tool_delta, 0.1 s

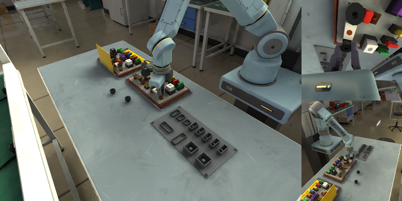R 20 467 621, 0 100 1, 45 -1 90, 25. Base. Camera 533, -4 65 76, 100 6 0

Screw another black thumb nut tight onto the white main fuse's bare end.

R497499500500500526476 B500500500
